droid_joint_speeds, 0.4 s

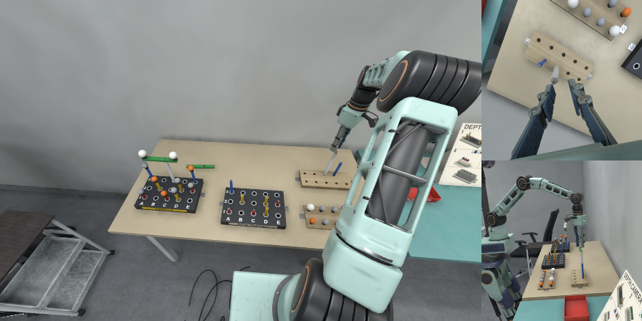R joints 26 46 7 69 -5 66 -63, 596 -227 228, -1 1 -100, -70 72 1, 29. Torso joints 422. Base. Camera -1 140 758, 67 5 -74, 7 -100 0

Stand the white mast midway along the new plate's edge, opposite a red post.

[0.04, 0.08, -0.01, -0.11, 0.00, 0.03, -0.05, 0.79, 0.000, 0.000, 0.000, 0.000]
